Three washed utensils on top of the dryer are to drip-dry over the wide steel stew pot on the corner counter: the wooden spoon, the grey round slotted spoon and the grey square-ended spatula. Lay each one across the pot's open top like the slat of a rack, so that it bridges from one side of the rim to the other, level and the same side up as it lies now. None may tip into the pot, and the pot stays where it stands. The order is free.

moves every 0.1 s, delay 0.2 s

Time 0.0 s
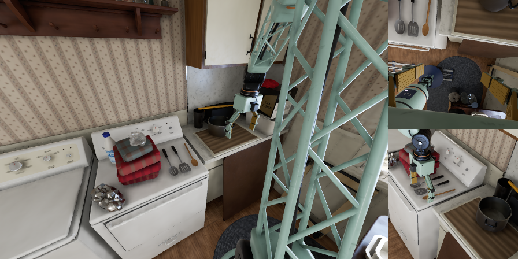C532 R570611414500600500589500545176e553455322

hold
B500497504
B500489515
B500477530
B499466544
B498456556
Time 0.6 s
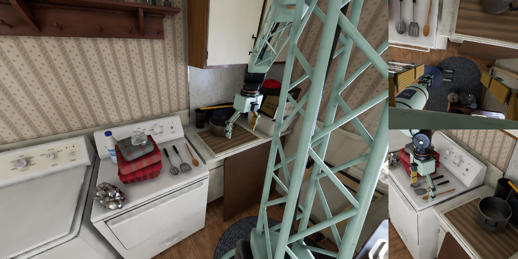C532 R571611414500600500589500545176e553455322

B496449564
B493445570
B490444573
B487445572
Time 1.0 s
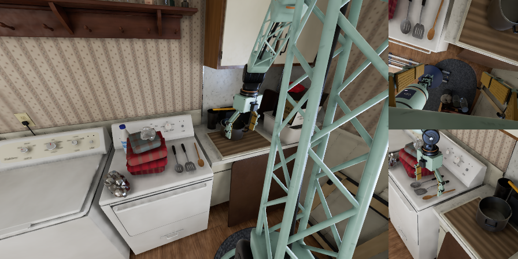C532 R570611414501600500589500545176e552455322

B485449567
B485456561
B486465550
B488474538
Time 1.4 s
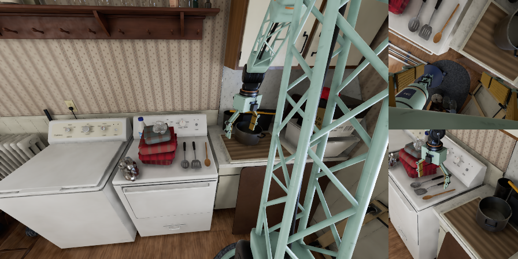C532 R570611414501600499589500545176e552455322

B492484523
B497494509
hold
hold
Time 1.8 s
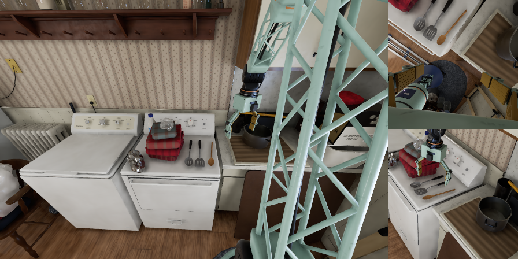C532 R570611414500600500589500545176e553455322

hold
hold
R499501501500500500460
R495504504500501500460
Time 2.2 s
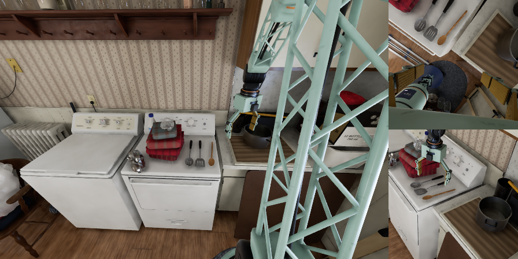C532 R570611414500600500589500545176e553455322

R489509508500503500460
R482515513500505500460
R477519517500506500460
R471524522500507500460
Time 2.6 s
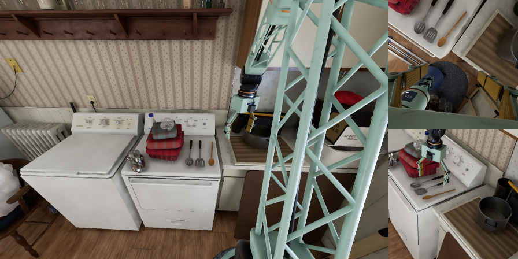C532 R566615418500600500591500541145e552457327

R467527525501508500460
R464529526501509501460
R464529526501509501460
R465529527502509501460
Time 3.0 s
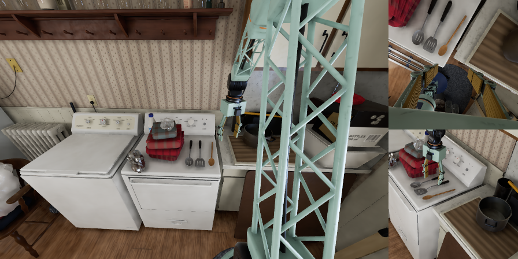C532 R552626428501600498595500530087e546463340

R464530527502509501468
R464529526502508501500
R465529526502508501500
R465529526502509502500
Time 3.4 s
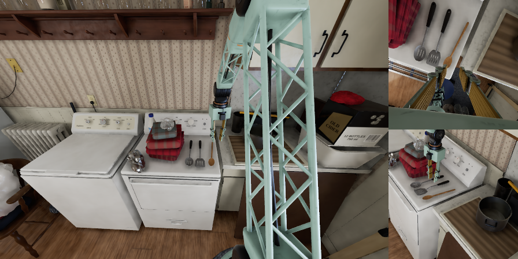C532 R537639439501600498599499517041e539472355

R465531526502509502500
R467533525502508501500
R469534523502508501500
R475534519502506501500
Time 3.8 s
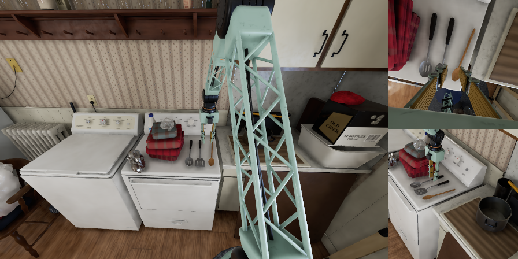C532 R522652450501600498600499504041e530483369

R482532514502504502500
R489527509502503502500
R494522505502502501500
R497515502
